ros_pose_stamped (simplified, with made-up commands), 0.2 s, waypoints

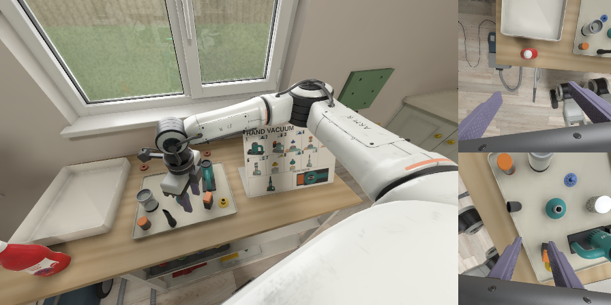R 424 -57 766, 0 0 -100, 74 -67 0, 50. L 397 340 1009, 0 0 -100, 0 -100 0, 128. Base. Head -28 43. Camera 143 -39 1214, 64 -35 -68, -48 -88 0
right_pose: {position: {x: 0.4242, y: -0.0566, z: 0.7657}, orientation: {x: -0.915, y: -0.404, z: -0.002, w: 0.000}}
right_gripper: {position: 0.0503}
left_pose: {position: {x: 0.3972, y: 0.3405, z: 1.0095}, orientation: {x: -1.000, y: 0.000, z: -0.001, w: 0.000}}
left_gripper: {position: 0.1280}
base: {forward: 0.0000, left: 0.0000, turn_left: 0.000}
head: {pan: -0.497, tilt: 0.751}

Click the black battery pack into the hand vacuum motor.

right_pose: {position: {x: 0.4319, y: -0.1053, z: 0.7655}, orientation: {x: -0.915, y: -0.404, z: -0.002, w: -0.001}}
left_pose: {position: {x: 0.3965, y: 0.3413, z: 1.0094}, orientation: {x: -1.000, y: 0.000, z: -0.001, w: 0.000}}
base: {forward: 0.0005, left: 0.0001, turn_left: 0.001}
